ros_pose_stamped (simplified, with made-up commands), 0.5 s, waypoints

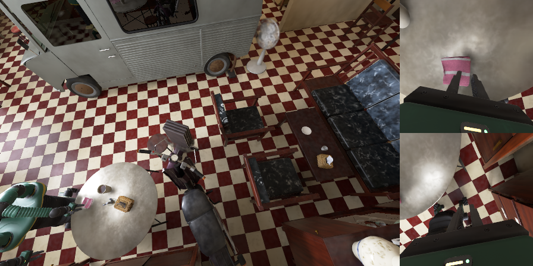R 404 -265 796, 0 0 -100, -1 -100 0, 20. L 498 87 655, 2 9 -100, -34 -93 -9, 29. Base. Camera 1788 309 2235, -9 39 -92, 99 8 -6
right_pose: {position: {x: 0.4038, y: -0.2653, z: 0.7964}, orientation: {x: -1.000, y: 0.006, z: 0.001, w: 0.001}}
right_gripper: {position: 0.0203}
left_pose: {position: {x: 0.4981, y: 0.0871, z: 0.6549}, orientation: {x: -0.984, y: 0.174, z: -0.003, w: 0.047}}
left_gripper: {position: 0.0294}
base: {forward: 0.0000, left: 0.0000, turn_left: 0.000}

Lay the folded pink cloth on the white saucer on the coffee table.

right_pose: {position: {x: 0.4038, y: -0.2648, z: 0.7968}, orientation: {x: -1.000, y: 0.003, z: 0.002, w: 0.002}}
left_pose: {position: {x: 0.4970, y: 0.0786, z: 0.6481}, orientation: {x: -0.996, y: 0.074, z: -0.005, w: 0.052}}
